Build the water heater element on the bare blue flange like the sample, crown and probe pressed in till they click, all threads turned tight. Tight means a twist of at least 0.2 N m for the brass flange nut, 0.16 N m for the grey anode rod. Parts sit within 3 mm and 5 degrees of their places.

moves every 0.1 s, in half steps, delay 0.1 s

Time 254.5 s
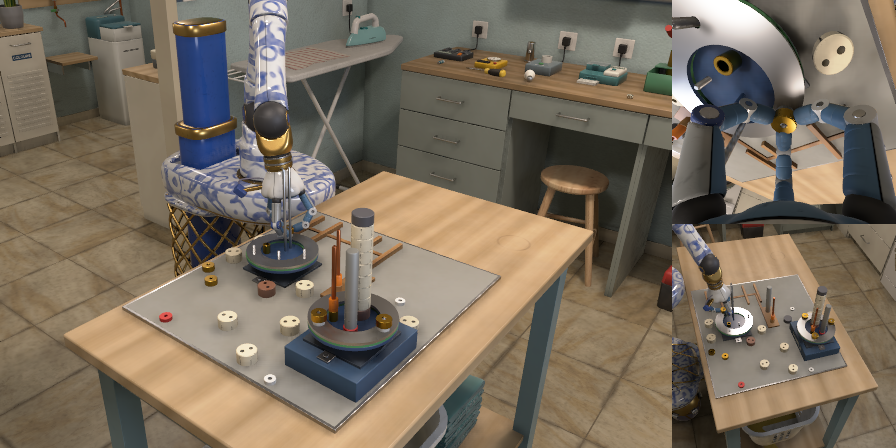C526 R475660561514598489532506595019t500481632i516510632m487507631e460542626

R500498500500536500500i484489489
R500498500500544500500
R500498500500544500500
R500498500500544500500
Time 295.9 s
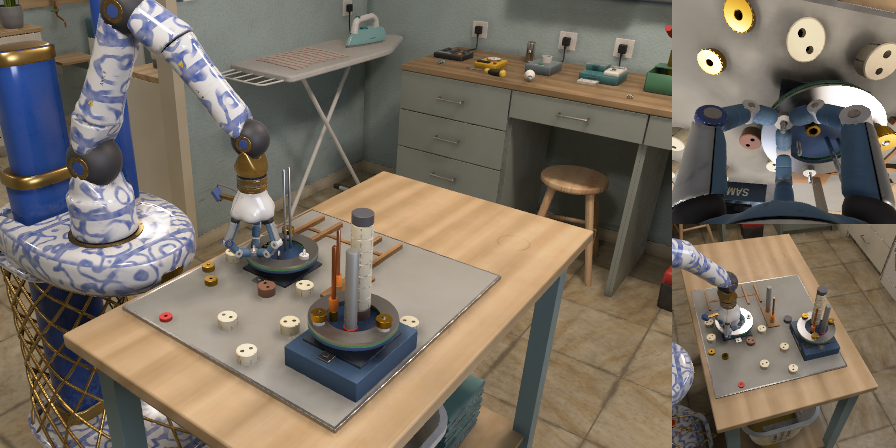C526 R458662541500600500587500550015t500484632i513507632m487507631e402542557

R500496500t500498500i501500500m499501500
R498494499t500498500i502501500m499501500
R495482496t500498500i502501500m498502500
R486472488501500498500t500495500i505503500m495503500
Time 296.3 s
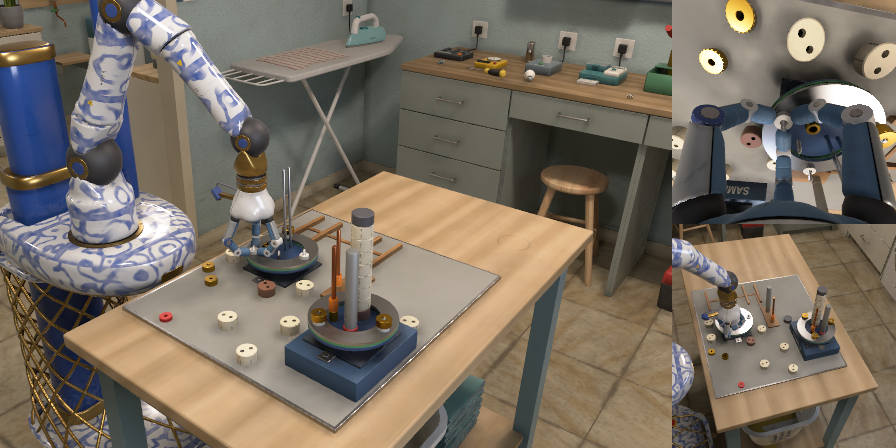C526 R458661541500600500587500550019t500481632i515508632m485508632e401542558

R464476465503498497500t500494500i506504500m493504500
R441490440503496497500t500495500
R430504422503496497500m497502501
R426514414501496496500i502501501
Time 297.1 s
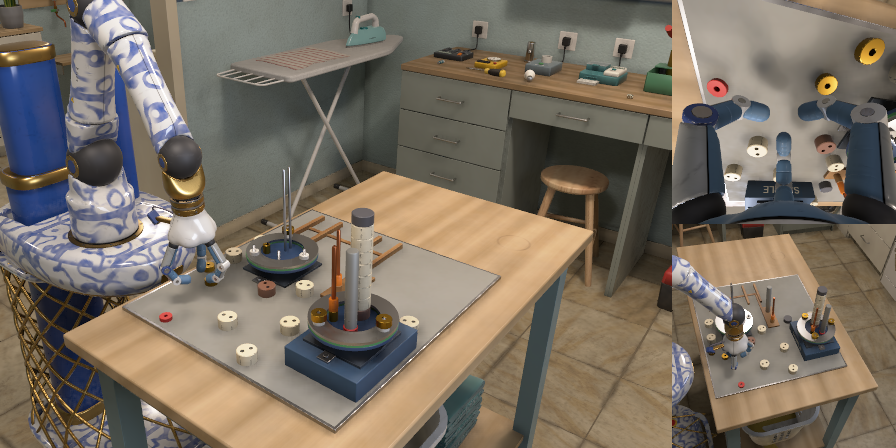C526 R430662509507600503584492554034t500475632i522512633m478512633e390540550

R442516430500496497500
R456512450
R476506472
hold
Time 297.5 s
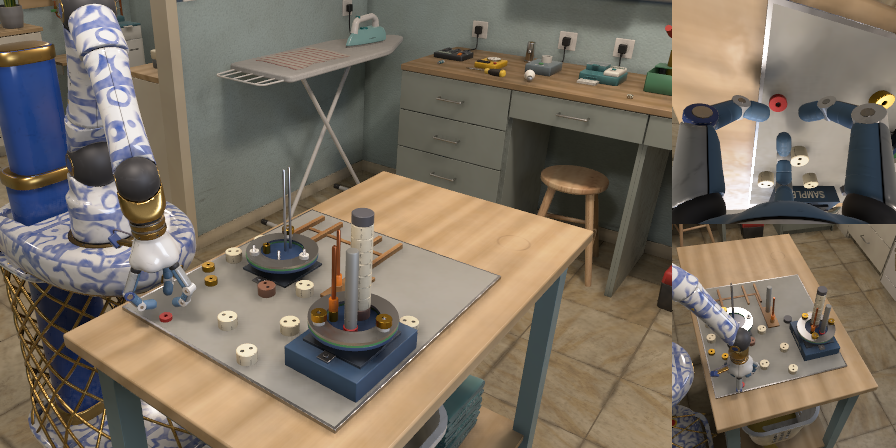C526 R421664498508600504583491555034t500475632i522513633m478513633e389541544

hold
R500500500
R500504500
R502522501500498500500
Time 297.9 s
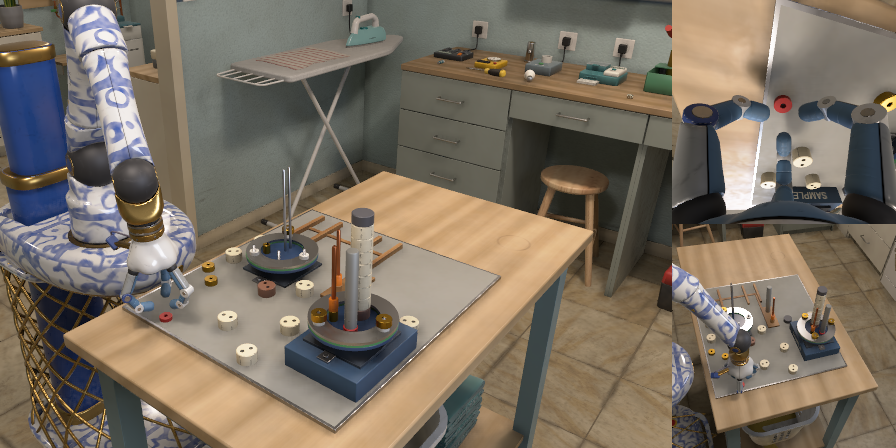C526 R420665498508600503583492555034t500475632i522513633m478513633e389542543

R503542503
R503542500
R500528500
R500512500e511504496
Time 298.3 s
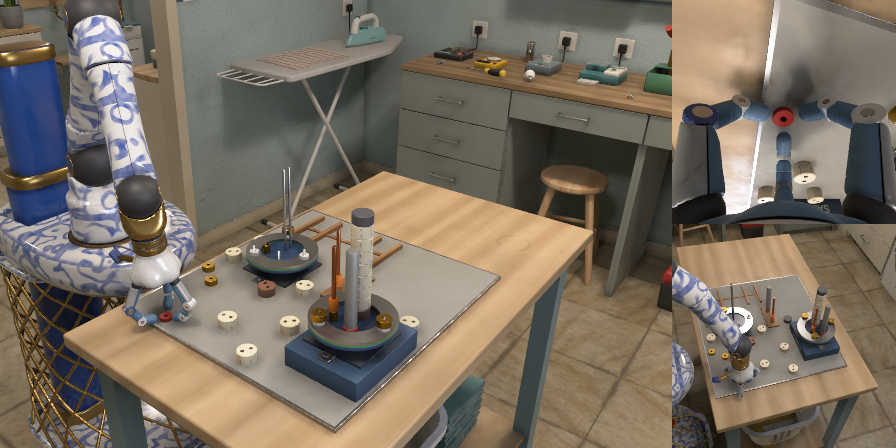C526 R421673498508600504582492556034t500475632i522513633m478513633e393544537

hold
R502502501t500499502
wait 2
Ri499499500m501500500
Rt500503501i496497500m505498500
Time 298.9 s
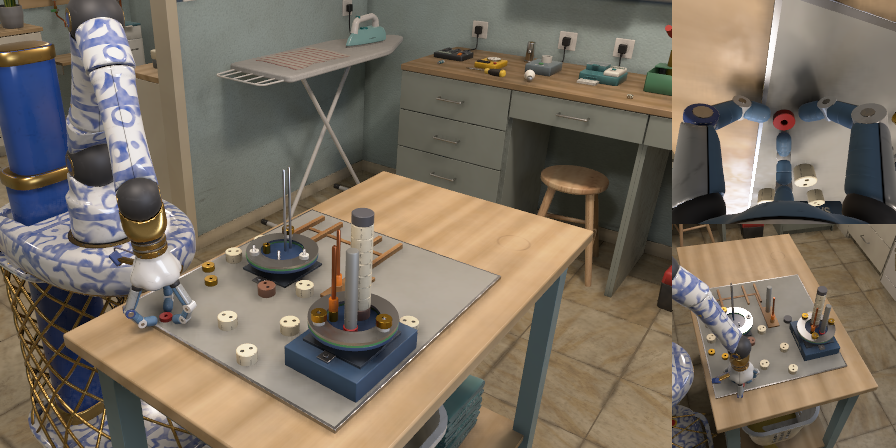C526 R421673498507600503582492556034t500475632i522513633m478513633e394544538

hold
Rt500503501i496497500m504497500
Rt500502501i496498500m504497500
Rt500502501i496498500m504497500
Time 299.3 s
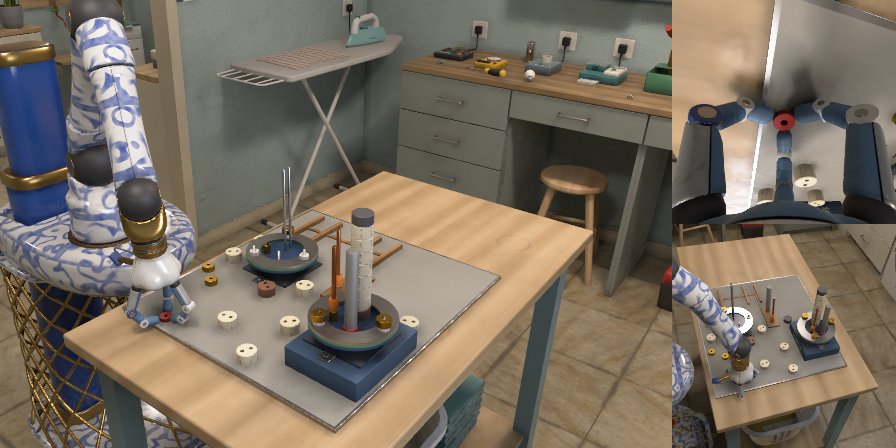C526 R421673498507600503582492556024t500479631i517510633m483510633e394544538

Rt500502501
Rt500503501i499500500m501500500
Rt500499500i497499498m503499498
R502504501t500501499i494497496m506497496
Rt500502498i492495494m508495494
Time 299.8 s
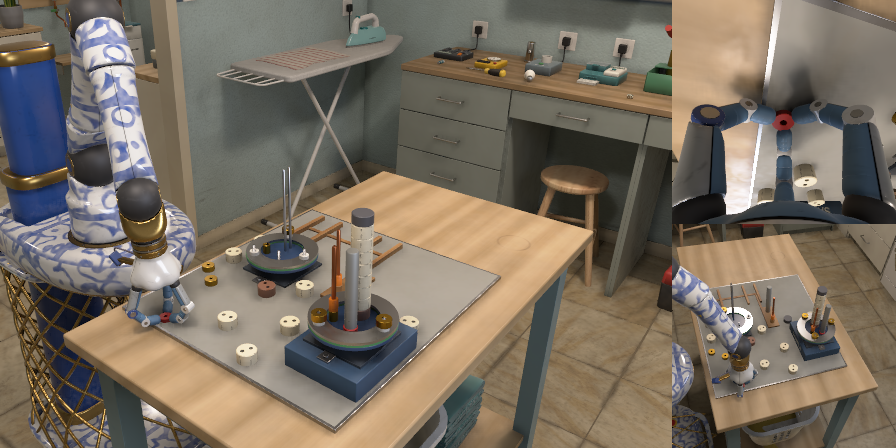C526 R421673498508600503582492556019t500481631i515509632m486509632e394544538

Ri493496496m507496496
hold
Ri494497497
Rm505496497
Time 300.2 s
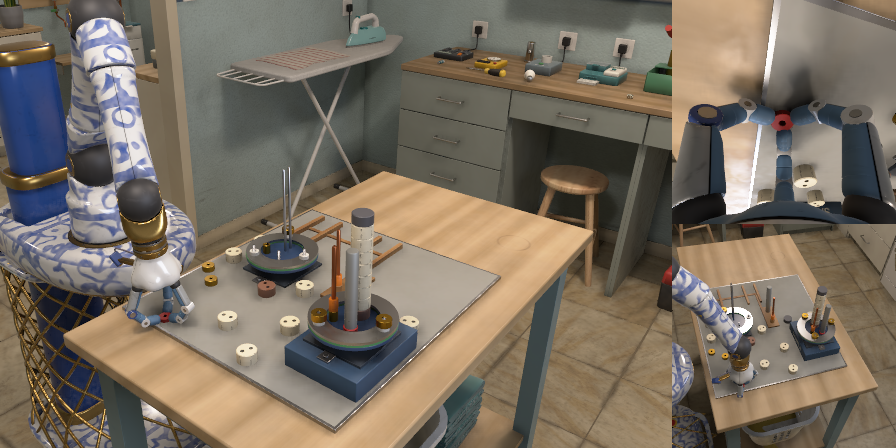C526 R421673498508600503582492556018t500481630i514508632m486508632e394545538

R500504500
hold
hold
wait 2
R500476500
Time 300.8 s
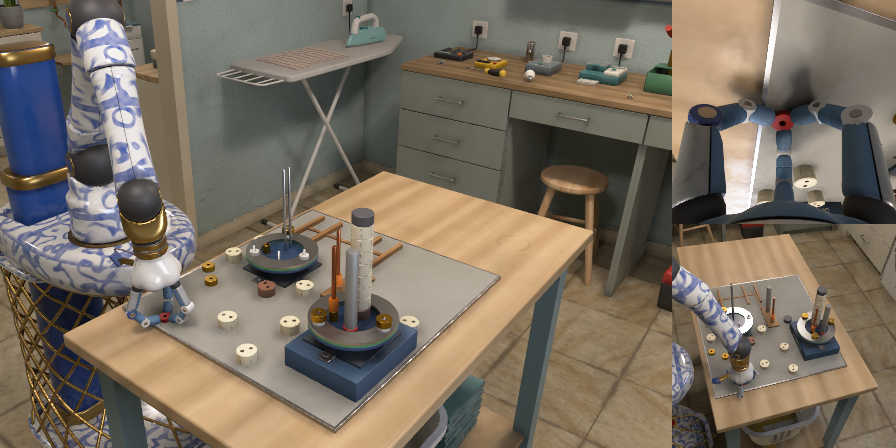C526 R421673498507600503582492556018t500481630i514508632m486508632e394545538

R503456503
R520454520501500498500i495497497
R544462537503498497500t500504498
R567468554
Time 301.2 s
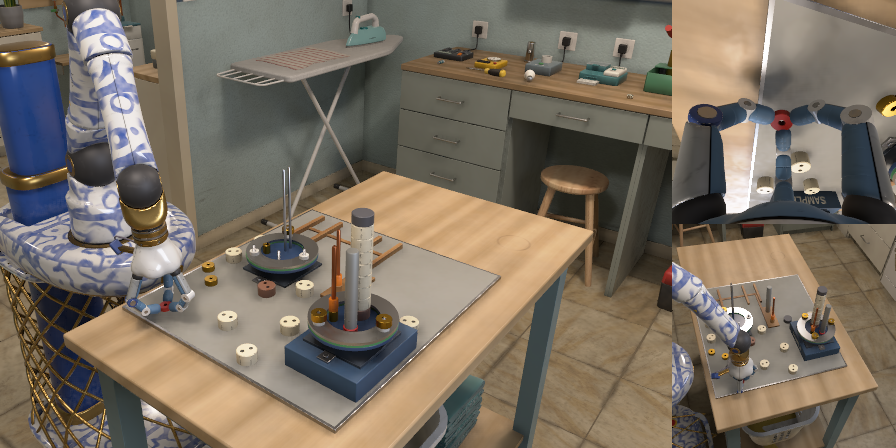C526 R424665501508600504582491556018t500480631i514508631m486507632e391541545

R581472566503498497500
R590476571503496497500
R591478572503496497500
R590480573504498495500
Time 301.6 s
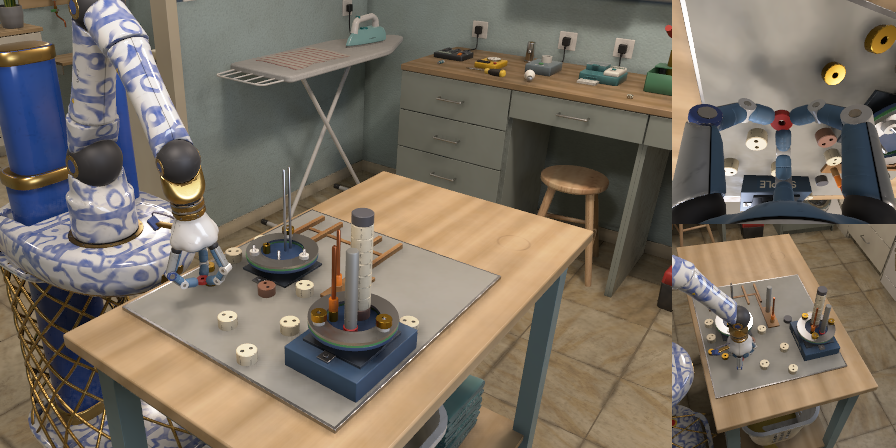C526 R440660513510599505581489558018t500480631i514507631m486507632e392540550

R590484573502498494500
R591488575504496493500
R586490572505496494500
R569494561504496495500
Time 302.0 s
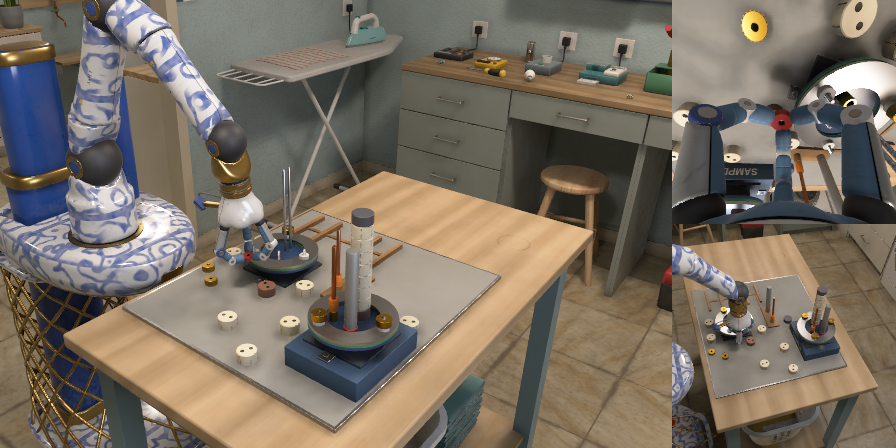C526 R462656532513599507579485559018t500480631i514507631m486507632e399541554

R549498547
R526500525503498497500
hold
hold
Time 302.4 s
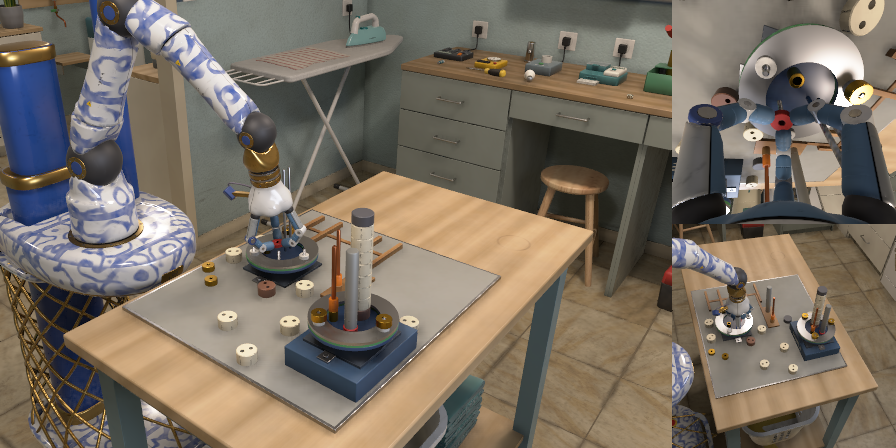C526 R471655540515598509578483561018t500480631i514507631m486507632e402543555

Ri496497498m505496497
R500502500
R500506500
R498510499498500499500
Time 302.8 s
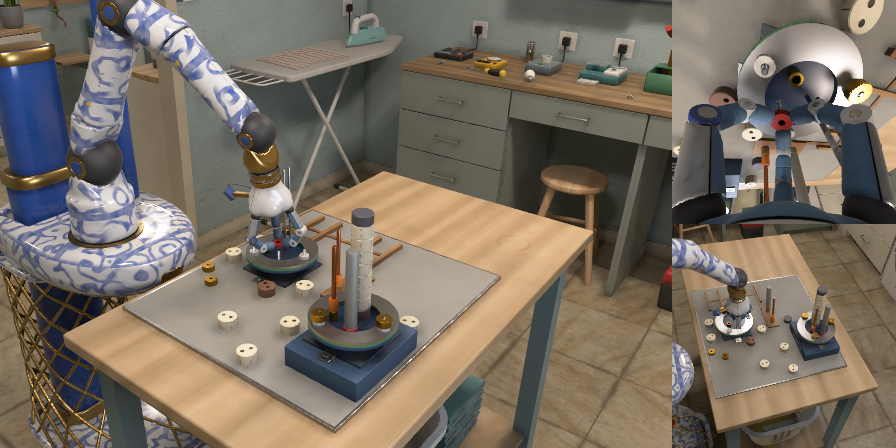C526 R471656540515598510578482561018t500480631i515507632m486507632e402543554

R498512499
R500512500
R500512500
R500510500
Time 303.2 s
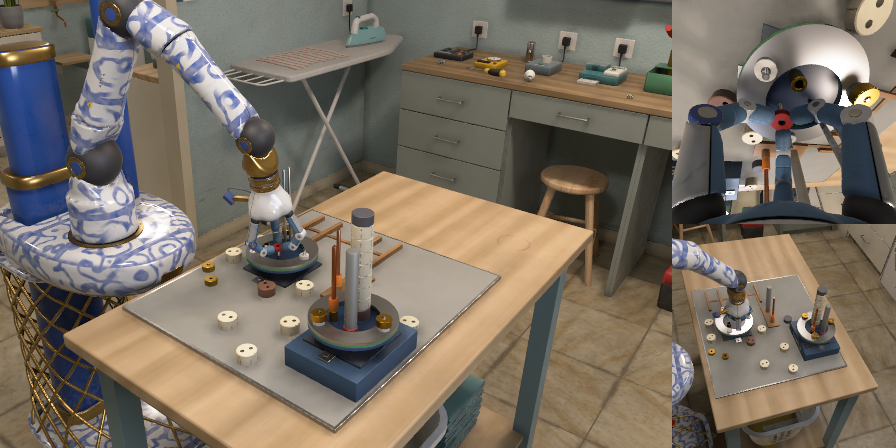C526 R471658540516598509577482561018t500480631i515507632m486507632e403543554

R500506500
hold
hold
hold
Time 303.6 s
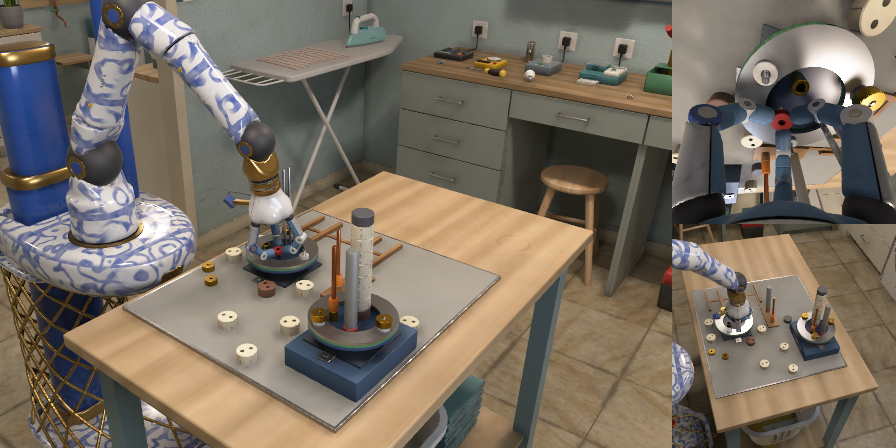C526 R471660540516598509577482561018t500480631i515507632m486507632e404543554

R500504500
R500508500
R500508500
hold
hold
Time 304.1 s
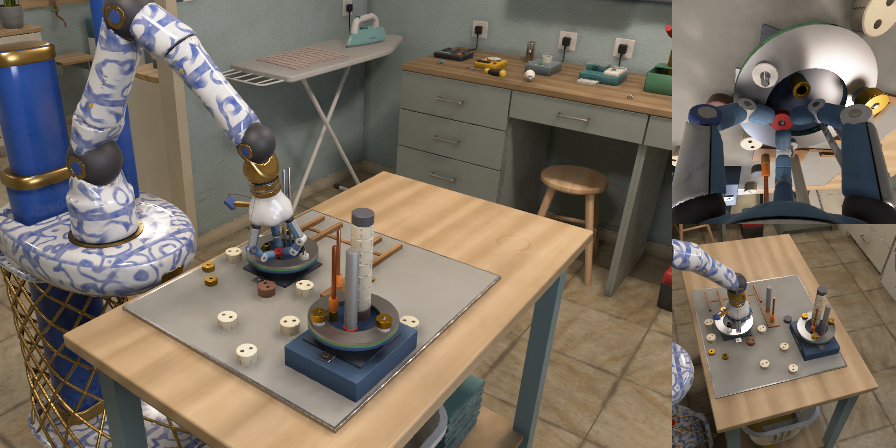C526 R471661540516598509577482561018t500480631i515507632m486507632e405544553

hold
Rt500502499i498498499m502498499
Rt500499500i499500500m501500500
Ri501500500m499500500
Rt500498500i501501500m499501500
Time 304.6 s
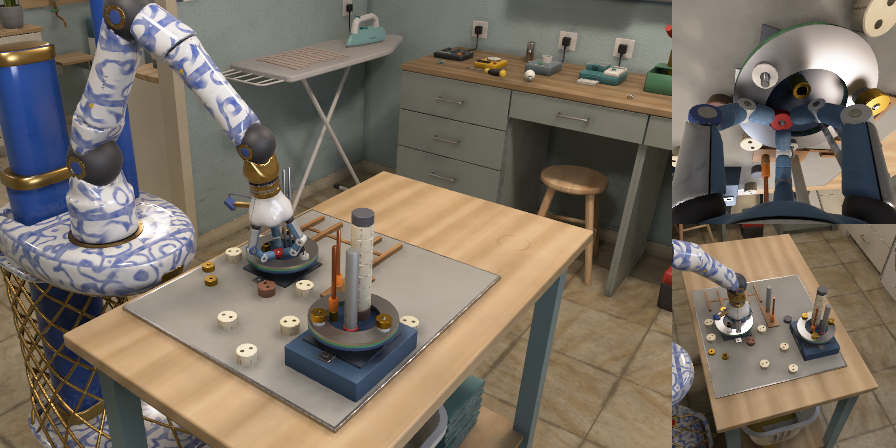C526 R471661540516598509577482561020t500480631i515508632m485508633e405544553

Rt500498500i502501500m498501500
Rt500497500i503501499m498501499
Rm498501499
Rt500498500
